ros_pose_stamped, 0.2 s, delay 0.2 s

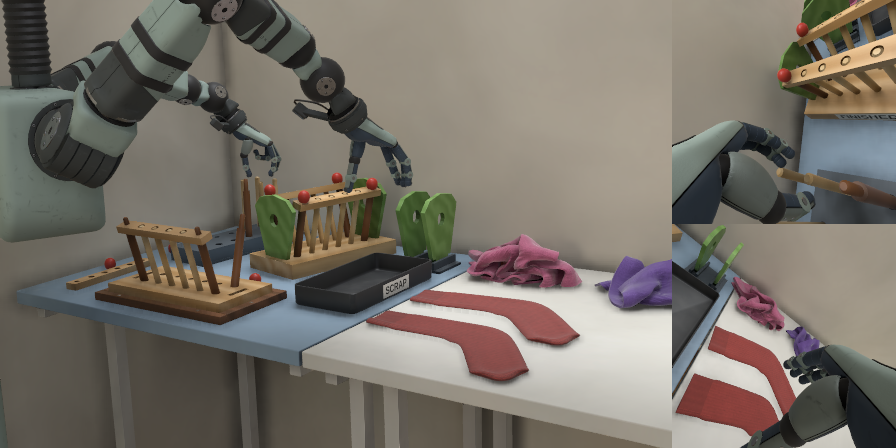R 542 -237 254, 0 0 -100, 100 1 0, 81, tips 13 -10 103, 18 89 104, 3 90 105, -11 90 102. L 641 450 178, 0 0 -100, -94 35 0, 37, tips 12 -15 104, 20 -64 105, 5 -65 105, -8 -34 55. Base. Camera -267 -1603 531, 46 86 -21, 88 -48 -4
right_pose: {position: {x: 0.5415, y: -0.2373, z: 0.2537}, orientation: {x: -0.704, y: -0.710, z: 0.001, w: 0.001}}
right_gripper: {position: 0.0806}
right_thumb: {thumb_x: 0.0125, thumb_y: -0.0104, thumb_z: 0.1033}
right_index: {index_x: 0.0177, index_y: 0.0890, index_z: 0.1043}
right_middle: {middle_x: 0.0033, middle_y: 0.0896, middle_z: 0.1053}
right_ring: {ring_x: -0.0105, ring_y: 0.0899, ring_z: 0.1022}
left_pose: {position: {x: 0.6407, y: 0.4497, z: 0.1780}, orientation: {x: 0.569, y: -0.823, z: -0.001, w: 0.001}}
left_gripper: {position: 0.0369}
left_thumb: {thumb_x: 0.0122, thumb_y: -0.0146, thumb_z: 0.1042}
left_index: {index_x: 0.0197, index_y: -0.0638, index_z: 0.1053}
left_middle: {middle_x: 0.0049, middle_y: -0.0646, middle_z: 0.1048}
left_ring: {ring_x: -0.0081, ring_y: -0.0339, ring_z: 0.0550}
base: {forward: 0.0000, left: 0.0000, turn_left: 0.000}

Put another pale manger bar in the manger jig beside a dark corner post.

right_pose: {position: {x: 0.5417, y: -0.2374, z: 0.2536}, orientation: {x: -0.704, y: -0.710, z: 0.000, w: 0.001}}
left_pose: {position: {x: 0.6390, y: 0.4481, z: 0.1787}, orientation: {x: 0.568, y: -0.823, z: -0.002, w: 0.001}}
left_gripper: {position: 0.0376}
left_thumb: {thumb_x: 0.0123, thumb_y: -0.0147, thumb_z: 0.1042}
left_index: {index_x: 0.0197, index_y: -0.0640, index_z: 0.1053}
left_middle: {middle_x: 0.0049, middle_y: -0.0649, middle_z: 0.1050}
left_ring: {ring_x: -0.0081, ring_y: -0.0340, ring_z: 0.0548}
base: {forward: -0.0001, left: 0.0000, turn_left: 0.000}
